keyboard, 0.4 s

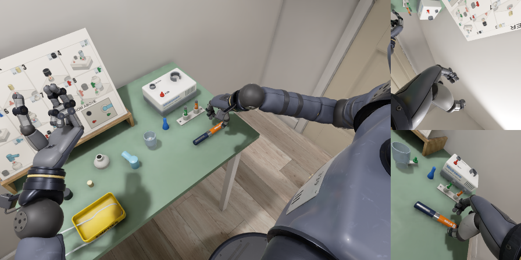R 86 732 600, 0 100 0, -63 0 78, 41, tips 15 19 124, 23 75 125, 7 75 125, -10 40 66, -21 39 60. L -289 351 343, -26 -79 55, -35 -46 -82, 52, tips 15 -13 124, 24 -80 125, 7 -80 125, -9 -40 66, -21 -39 60. Base. Camera 786, 1 80 60, 100 -1 0

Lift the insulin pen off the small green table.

L> d60 f38 w1 k9 e1 j31
